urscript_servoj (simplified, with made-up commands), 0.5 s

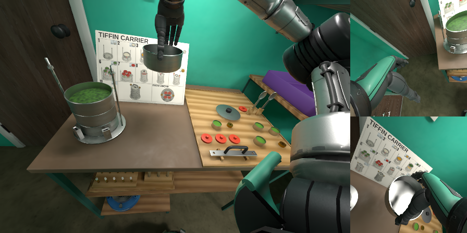R joints 143 55 -101 100 79 -97 71, 566 -280 276, -1 0 -100, 84 -54 -1, 96, tips 17 -23 117, 22 116 119, 4 114 122, -12 110 120, -29 105 102. L joints 105 72 -53 127 82 -98 51, 459 244 246, 0 0 -100, -100 0 0, 96, tips 15 12 123, 21 -106 124, 4 -106 125, -13 -107 122, -28 -104 102. Torso joints 147. Base. Head -35 29. Camera 186 -52 392, 56 -50 -66, -56 -82 15
right: servoj([2.4903, 0.9561, -1.7563, 1.7371, 1.3807, -1.6945, 1.2476])
right: rq_move(0)
right: set_thumb([0.017, -0.023, 0.117])
right: set_index([0.022, 0.116, 0.119])
right: set_middle([0.004, 0.114, 0.122])
right: set_ring([-0.012, 0.110, 0.120])
right: set_little([-0.029, 0.105, 0.102])
left: servoj([1.8349, 1.2580, -0.9265, 2.2122, 1.4395, -1.7052, 0.8841])
left: rq_move(0)
left: set_thumb([0.015, 0.012, 0.123])
left: set_index([0.021, -0.106, 0.124])
left: set_middle([0.004, -0.106, 0.125])
left: set_ring([-0.013, -0.107, 0.122])
left: set_little([-0.028, -0.104, 0.102])
set_torso([0.147])
set_base([0.000, 0.000, 0.0000])
set_head([-0.6129, 0.5132])

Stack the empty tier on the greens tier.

right: servoj([2.4766, 0.6038, -1.7008, 1.5288, 1.4541, -1.7464, 1.3647])
right: set_thumb([0.012, -0.020, 0.117])
right: set_index([0.020, 0.104, 0.123])
right: set_middle([0.005, 0.105, 0.124])
right: set_ring([-0.011, 0.104, 0.122])
left: servoj([1.8325, 1.2602, -0.9272, 2.2135, 1.4394, -1.7022, 0.8841])
set_torso([0.148])
set_base([0.000, 0.000, 0.0002])
set_head([-0.6108, 0.5128])
